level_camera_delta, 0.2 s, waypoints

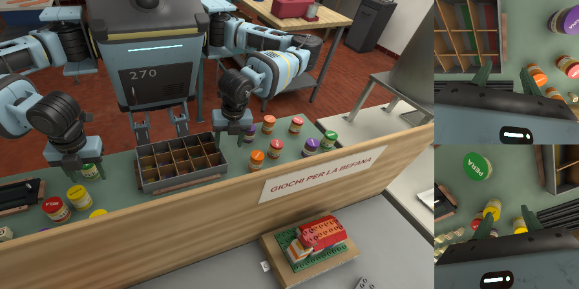R -309 520 372, 0 100 0, 98 0 19, 60. L 66 531 525, -1 100 0, 99 1 12, 61. Base. Camera 631, 4 72 70, 100 -6 0

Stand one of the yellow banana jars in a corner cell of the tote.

R484498490500519500500 L548489491500517500500 B500500500
